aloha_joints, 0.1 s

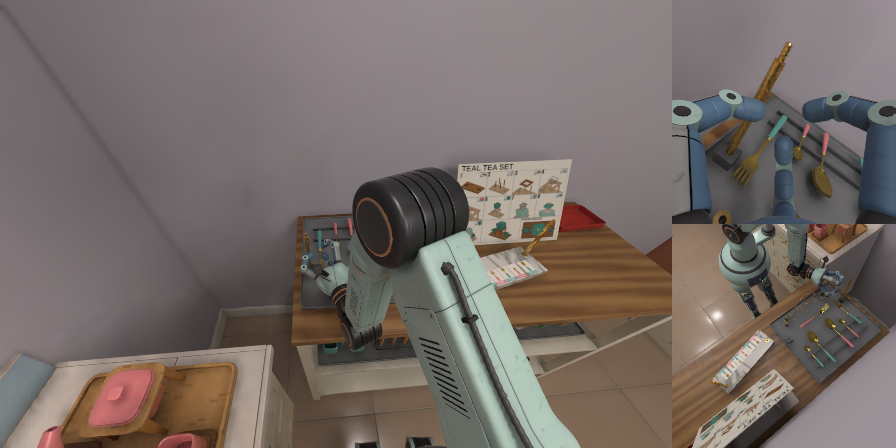R joints -24 41 135 2 -92 87, 503 231 140, 93 37 -1, 37 -93 0, 36, tips 0 -26 133, 22 13 132, -23 13 133. Torso joints 279. Base. Head -3 44. Camera 55 206 673, 72 -4 -69, -6 -100 0
[-0.418, 0.707, 2.355, 0.035, -1.609, 1.515, 0.25, 0.000, -0.026, 0.133, 0.022, 0.013, 0.132, -0.023, 0.013, 0.133, 0.279, 0.000, 0.000, 0.000, -0.058, 0.762]

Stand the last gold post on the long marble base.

[-0.420, 0.739, 2.331, -0.013, -1.611, 1.504, 0.25, 0.000, -0.026, 0.133, 0.022, 0.013, 0.132, -0.023, 0.013, 0.133, 0.279, 0.000, 0.000, 0.000, -0.058, 0.762]
